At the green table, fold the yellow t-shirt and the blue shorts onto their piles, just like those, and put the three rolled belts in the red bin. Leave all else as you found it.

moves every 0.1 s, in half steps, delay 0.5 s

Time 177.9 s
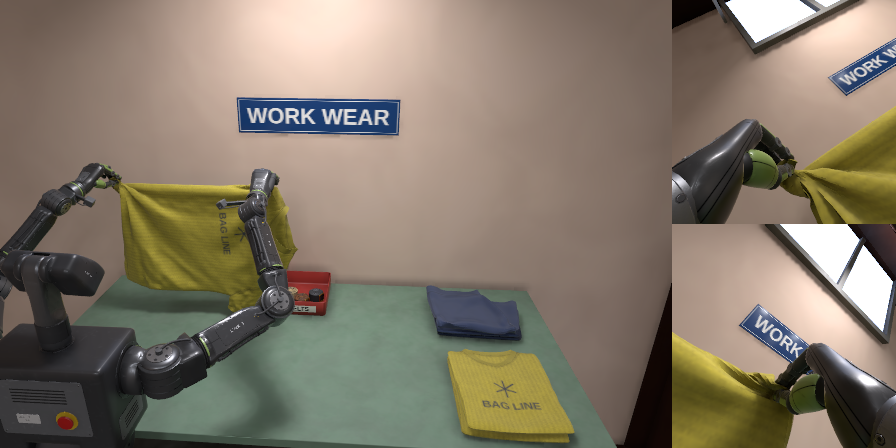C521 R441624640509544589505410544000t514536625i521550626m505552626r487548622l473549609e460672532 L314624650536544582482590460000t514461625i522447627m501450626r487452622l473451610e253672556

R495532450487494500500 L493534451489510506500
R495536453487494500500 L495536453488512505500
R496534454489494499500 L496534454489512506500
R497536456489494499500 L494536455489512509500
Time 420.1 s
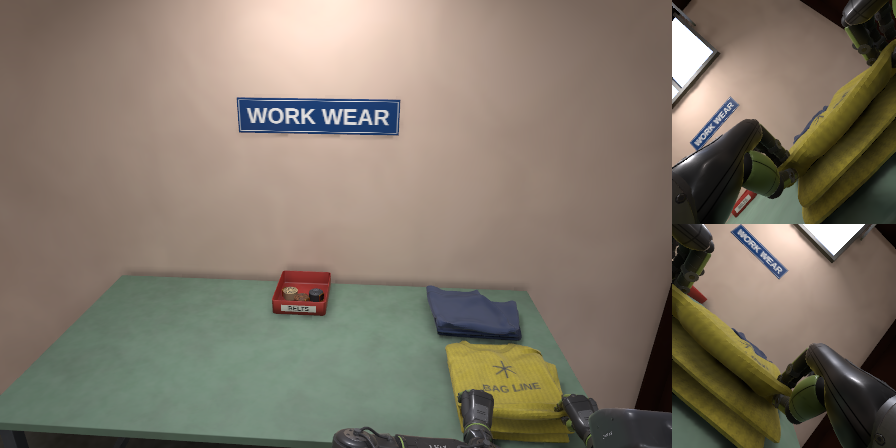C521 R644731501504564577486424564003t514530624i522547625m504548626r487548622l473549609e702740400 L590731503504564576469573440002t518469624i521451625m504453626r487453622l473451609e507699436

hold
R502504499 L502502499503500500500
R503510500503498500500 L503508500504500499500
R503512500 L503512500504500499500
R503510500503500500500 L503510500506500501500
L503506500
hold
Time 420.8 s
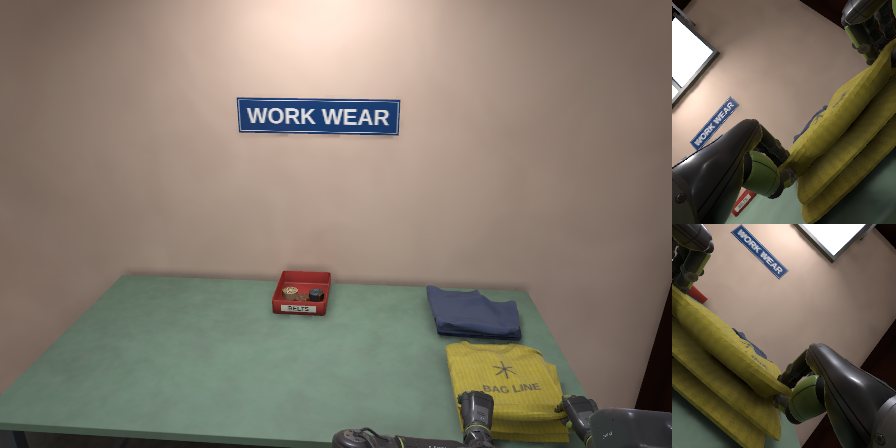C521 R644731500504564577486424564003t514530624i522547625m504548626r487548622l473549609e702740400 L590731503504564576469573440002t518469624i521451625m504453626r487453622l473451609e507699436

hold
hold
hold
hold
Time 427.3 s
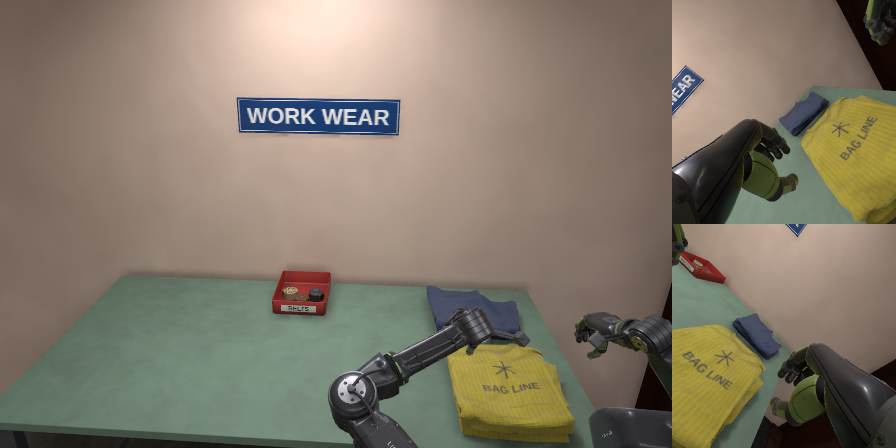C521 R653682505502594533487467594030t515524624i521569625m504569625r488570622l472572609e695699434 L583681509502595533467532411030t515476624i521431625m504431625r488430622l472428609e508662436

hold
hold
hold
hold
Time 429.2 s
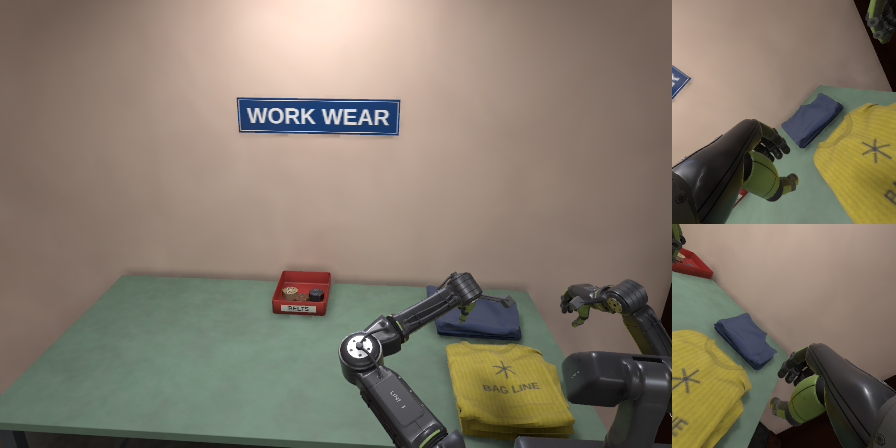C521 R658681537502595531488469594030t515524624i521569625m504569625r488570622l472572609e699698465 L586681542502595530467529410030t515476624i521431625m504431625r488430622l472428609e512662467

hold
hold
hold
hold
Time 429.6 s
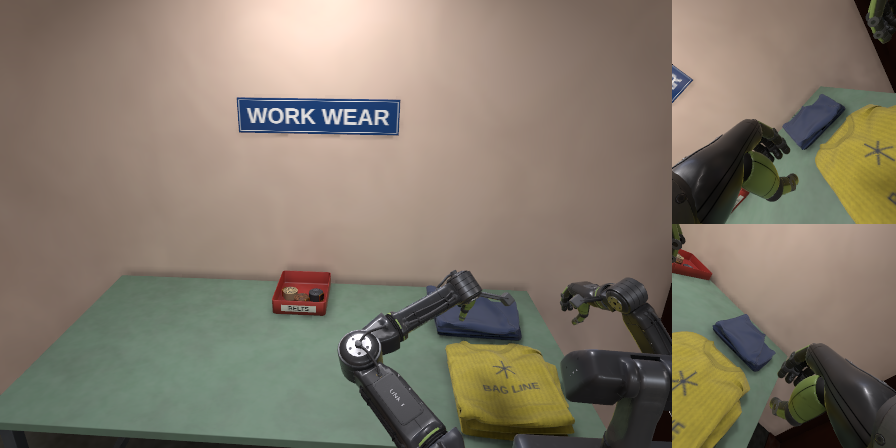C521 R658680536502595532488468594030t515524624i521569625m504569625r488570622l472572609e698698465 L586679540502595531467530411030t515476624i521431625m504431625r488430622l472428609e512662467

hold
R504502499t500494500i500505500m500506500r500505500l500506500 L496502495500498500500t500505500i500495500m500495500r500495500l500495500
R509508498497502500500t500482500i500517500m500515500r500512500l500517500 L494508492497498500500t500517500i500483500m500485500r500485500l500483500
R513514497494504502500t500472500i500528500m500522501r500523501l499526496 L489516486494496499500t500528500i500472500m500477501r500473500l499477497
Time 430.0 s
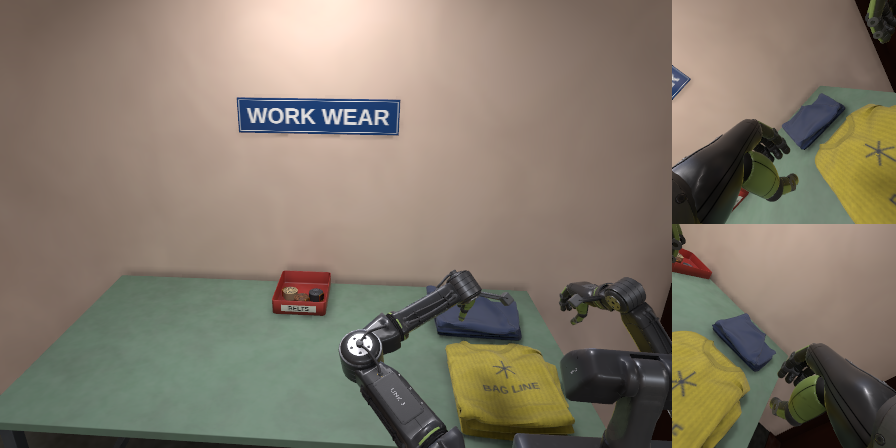C521 R658681537502595531488469594030t515524624i521569625m504569625r488570622l472572609e698698466 L586680541502595531467530410030t515476624i521431625m504431625r488430622l472428609e512662467

R517518496493506501500t500476501i500527500m500526500l500522494 L483520483493494501500t500528499i500474500m500472500r500475500l500479495
R523524497493506501500m500519500r500519499 L479526478492492499500t500518499r500482499
R526530497491506502500t500492499m500511499r500512498l501506497 L477530475490490498500i500494500m500490499l501494497
R527534496488508502500 L477534475489490499500i500498500l500496498
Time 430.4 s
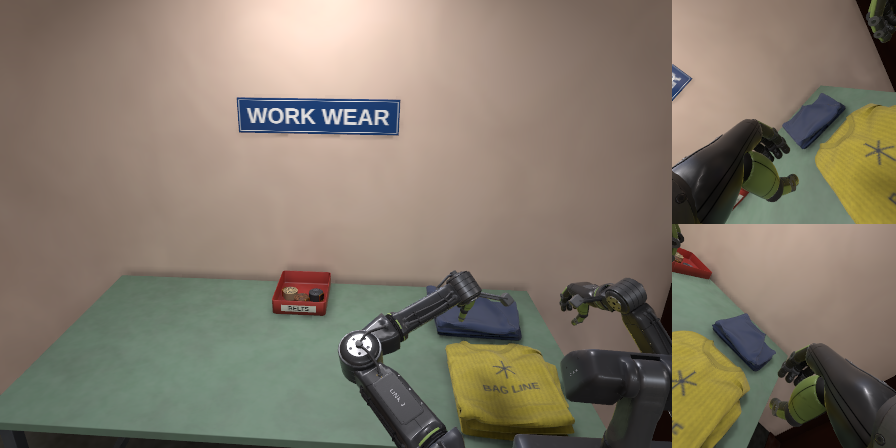C521 R658681537502595531488469594036t515522624i521572625m504572625r488572622l472575610e699698465 L585681541502595531468530410035t515478625i521428625m504428625r488427622l472426610e512662467

R527536496488508502500 L477536475487490500500
R526538497488508502500 L475538476489490499500r500499500
R524538498488510502500 L478538479489490499500
R522538498488510502500 L481538480490490500500
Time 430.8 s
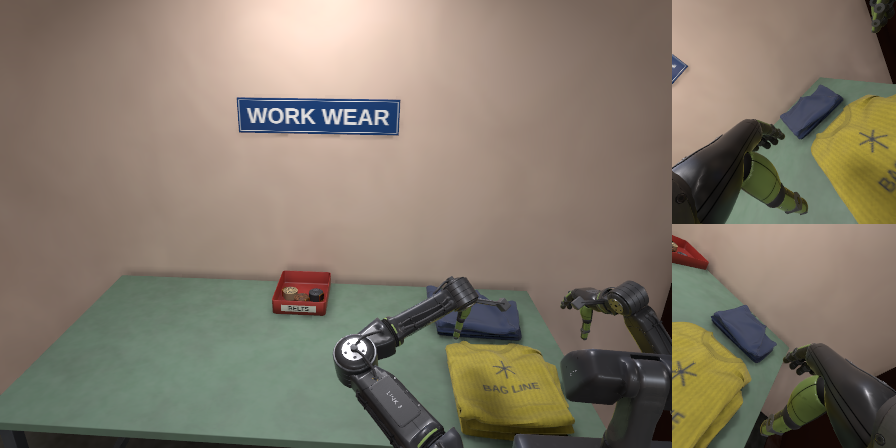C521 R663687536502597525493475597093t515494625i522602625m504601626r488599622l472600605e701701464 L581687536501597524473524407095t515508624i521398625m504398625r488399622l472401605e508664465

R520538499488508502500 L483538483487488500500
R517538499488508502500 L486540483487488500500e495506497
R514540499488508502500 L487540487489490499500
R512542498488508502500 L490538490489490499500
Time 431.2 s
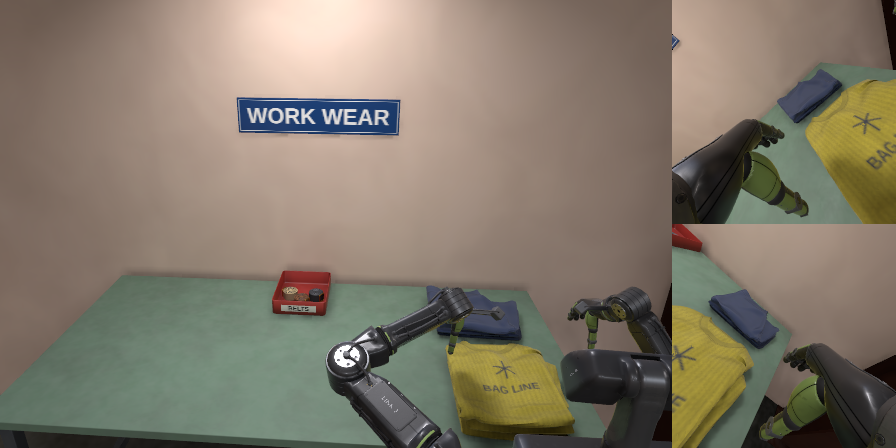C521 R669695535502599516499484599096t515491624i522602625m504602625r488602621l472602603e703704461 L576695531501599516481516403096t515509624i521397625m504398625r487397622l472398604e504667463

R509540498488508502500 L492540494489490499500
R504542499491508502500 L496542495492492499500
R503542500494506502500 L499542498493494501500
R502542499 L500542497
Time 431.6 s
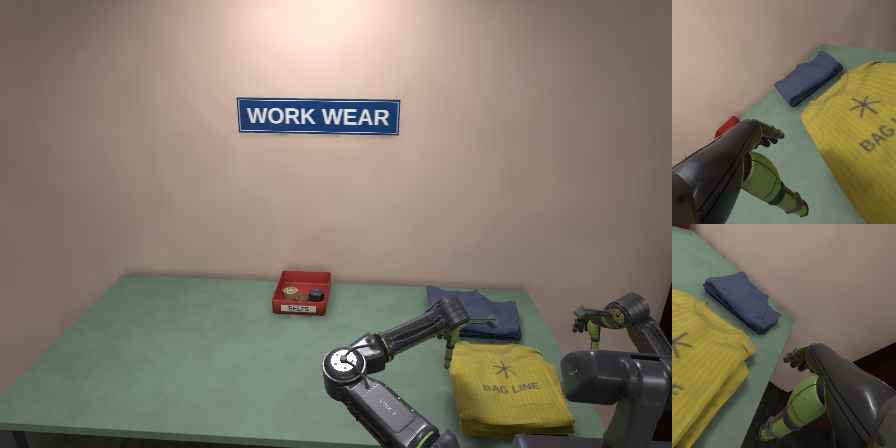C521 R672705535501600507506493600096t515491624i522602625m504602625r488602621l472602603e703707460 L573704528500600507489507401096t515509624i521397625m504398625r487397622l472398604e503669462

R500544497 L500544497500498500500
R499544498 L500544497
R499544498 L502546499
R499546498 L502546499e503516503
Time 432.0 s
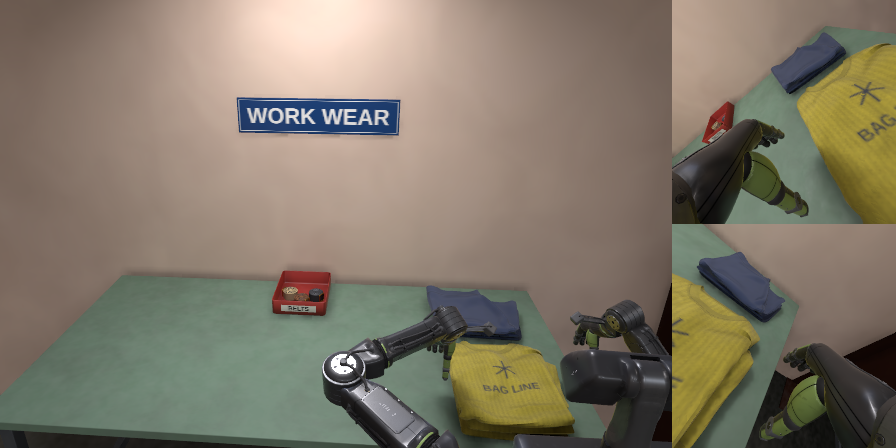C521 R673714535500600501511500599096t515491624i522602625m504602625r488602621l472602603e703711459 L571714527500600500495500400096t515509624i521397625m504398625r487397622l472398604e503673463

R500546497 L502546499e503516503
R499544498 L502544499e501514502
R499542498 L503542497e503518503
R499538498 L502536499
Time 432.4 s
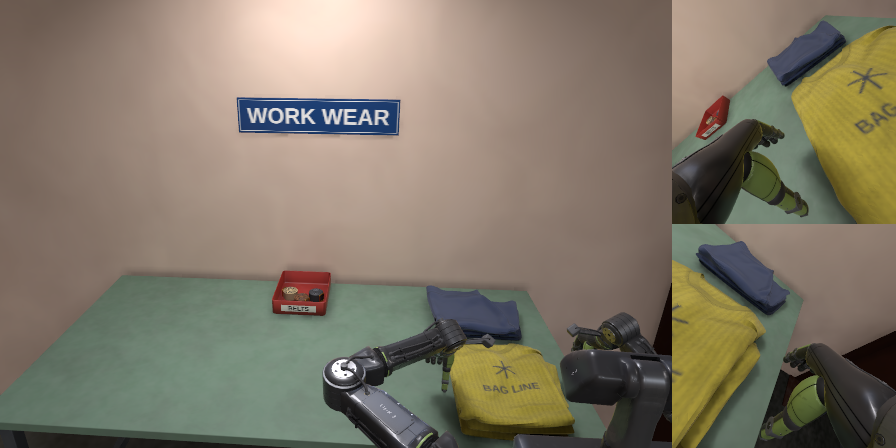C521 R673724535500600500511500599096t515491624i522602625m504602625r488602621l472602603e703716455 L572724526500600500496500400096t515509624i521397625m504398625r487397622l472398604e503678463

R499530498 L502530499
R499524498 L502524499
R499516498 L502514499
L500506497
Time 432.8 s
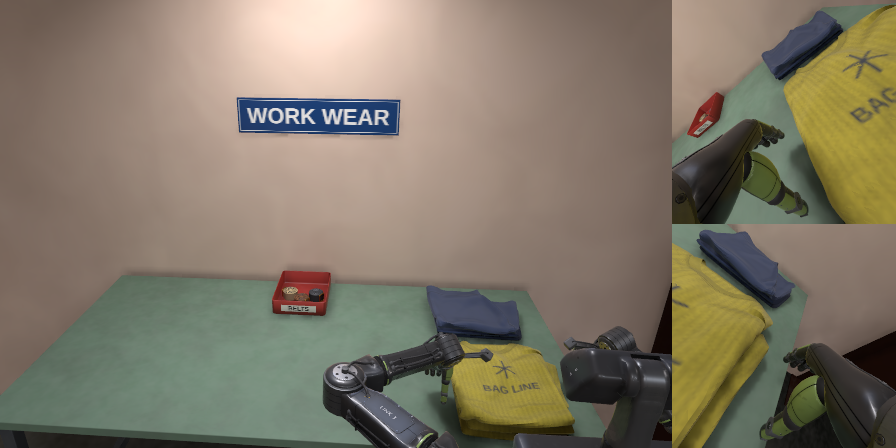C521 R673734535500600500511500599096t515491624i522602625m504602625r488602621l472602603e704721452 L572734526500600500496500400096t515509624i521397625m504398625r487397622l472398604e503681464

hold
hold
hold
hold
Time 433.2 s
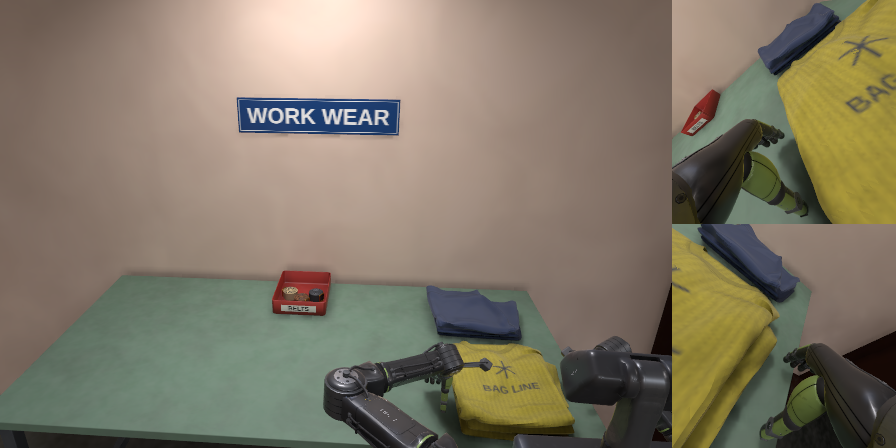C521 R673740535500600500511500599096t515491624i522602625m504602625r488602621l472602603e704724450 L572740527500600500496500400096t515509624i521397625m504398625r487397622l472398604e504684464

R497498500 L503498500
R493498498 L506498498
R487496497 L509496498
R485496497 L512496498
R483496498 L513496497
R483496498 L515496496500498500500
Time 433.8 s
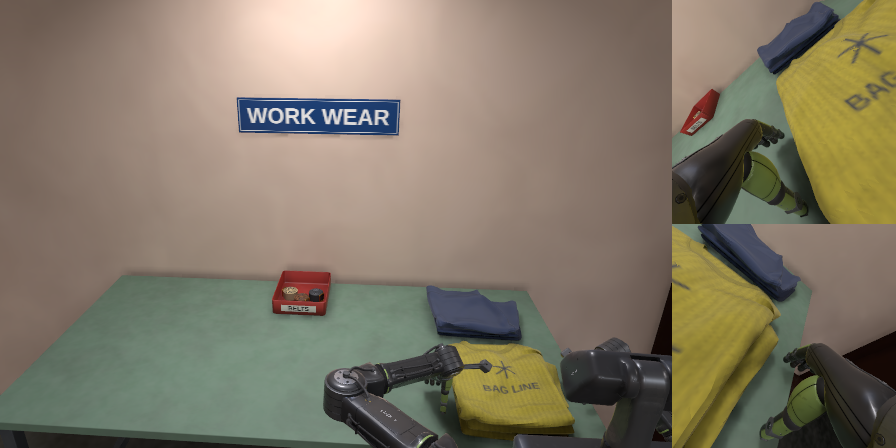C521 R673740535500600500511500599096t515491624i522602625m504602625r488602621l472602603e703724450 L572740526500600500496500400096t515509624i521397625m504398625r487397622l472398604e504684464

R482496497 L513496497
R482496497500502500500 L513496497
R482496497 L514496499
R480496498 L514496499
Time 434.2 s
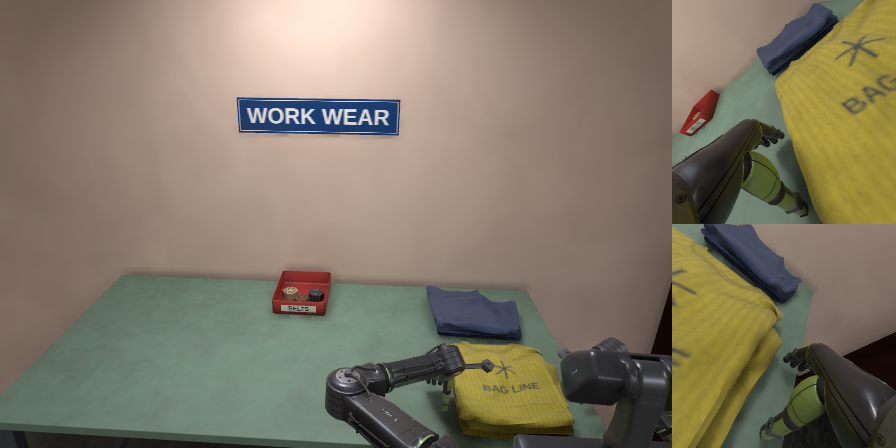C521 R670740535500600500511500599096t515491624i522602625m504602625r488602621l472602603e702724451 L574740526500600500496500400096t515509624i521397625m504398625r487397622l472398604e505684465

R480498498 L513496497
R480496498 L513496497
R483496498 L515496496
R483496498 L514496499500498500500
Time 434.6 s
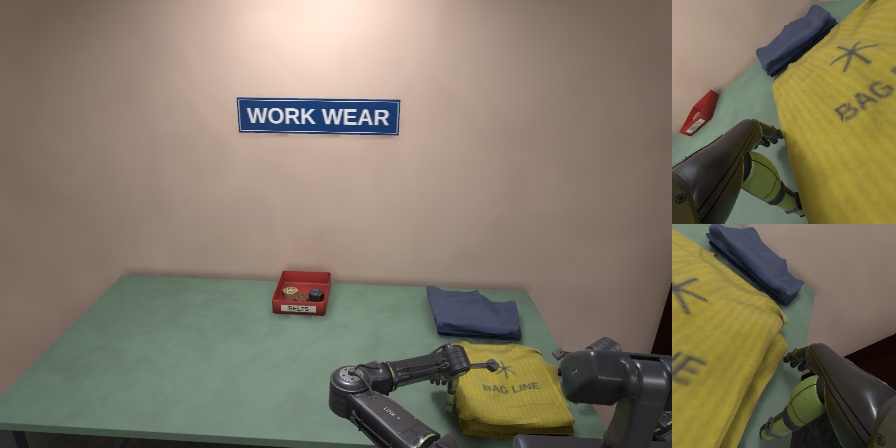C521 R666739535500600500512500599096t515491624i522602625m504602625r488602621l472602603e700725453 L577740526500600500496500400096t515509624i521397625m504398625r487397622l472398604e507684467

R482496497 L513496497
R482496497 L513496497
R487496497500502500500 L510496497
R492498499 L506496498
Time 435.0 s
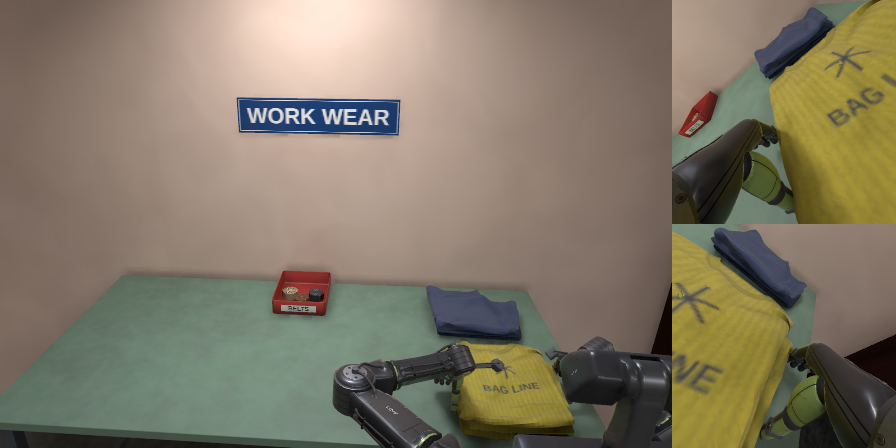C521 R662739535500600500512500599096t515491624i522602625m504602625r488602621l472602603e697725454 L580739526500600500496500400096t515509624i521397625m504398625r487397622l472398604e509684468

hold
R496498498t503500500
Rt504500500e504494502 L502498499
hold
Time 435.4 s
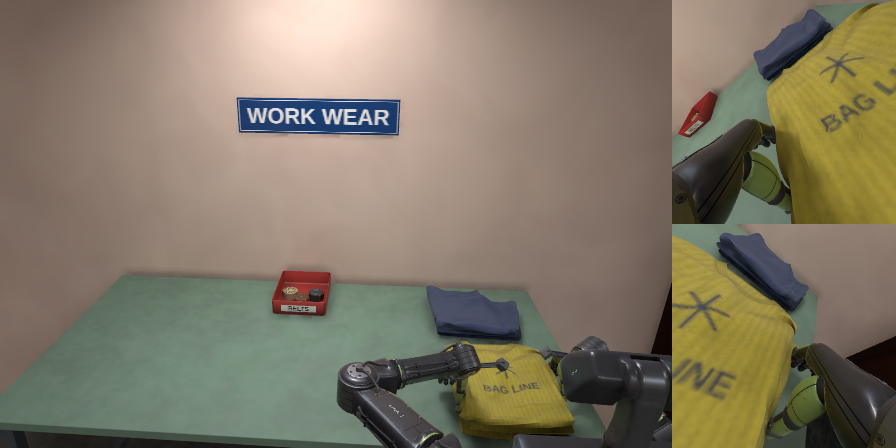C521 R658739535500600500512500599096t514492624i521602625m504602625r488602621l472602603e695725455 L583739526500600500497500400096t515509624i521397625m504398625r487397622l472398604e511684470

Rt505499500 Lt501500500
Li501500500
hold
Rt505500500
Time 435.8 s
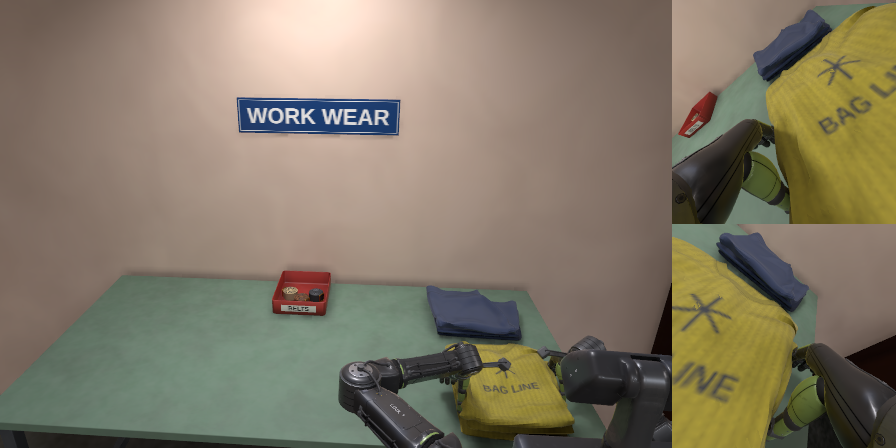C521 R658739535500600500513500599096t512492624i521602625m504602625r488602621l472602603e695724455 L583739526500600500497500400096t514509624i520398625m504398625r487397622l472398604e512684470

Lt502500500
R497498497500500500500t506501500 Li502500500
Rt506502500
Rt506503501
Lt503500500
Ri500499500
R499500498i500498500
Rt506501500 Lt503499500
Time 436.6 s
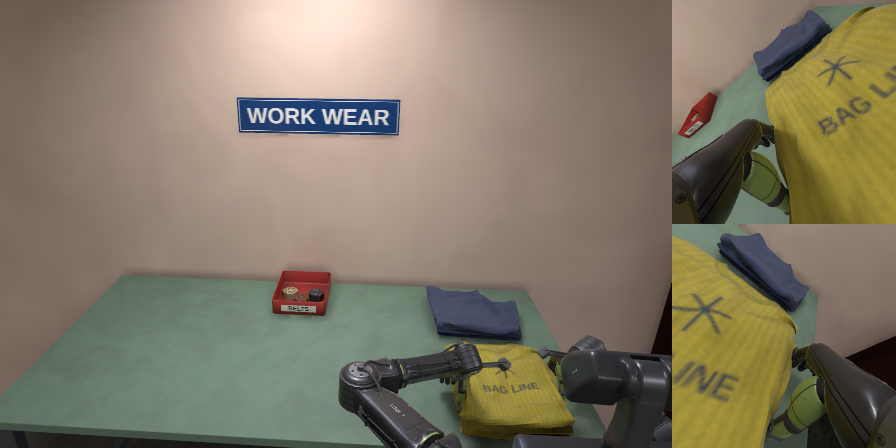C521 R658739535500600500513500599095t515492623i521602625m504602625r488602621l472602603e695724455 L583739526500600500497500400096t514509624i521398625m504398625r487397622l472398604e512684470

Ri500498501
Lt503498500
Ri500500501 Lt503497500
Lt503496501
Ri500501499
hold
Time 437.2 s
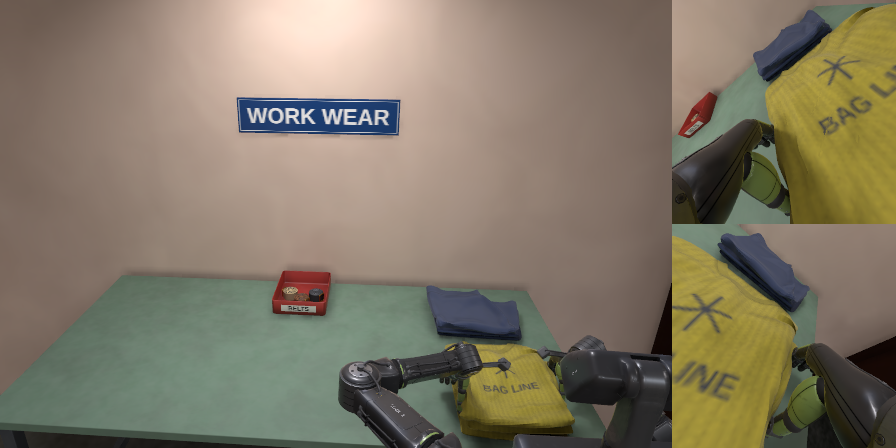C521 R658739535500600500513500599091t515495624i521600625m504602625r488602621l472602603e696724455 L583739526500600500497500400096t515509624i521398625m504398625r487397622l472398604e512684470

Ri500503499 Lt504499500
Ri501505498
Ri501506498 Li500501500
Lt505499500
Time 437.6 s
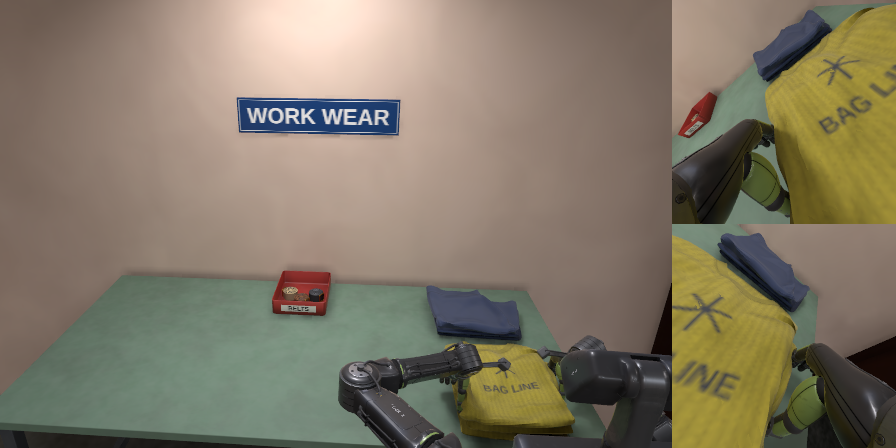C521 R658739535500600500513500599091t515495624i521599626m504602625r488602621l472602603e696724455 L583739526500600500497500400093t515506624i521398625m504398625r487397622l472398604e512684470

Ri500506498
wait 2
Ri500502499
R500498497 L502498499
R507496496 L494496499
R515494496 L486492499t505500501i500499500
R523490497 L477490498i500499500
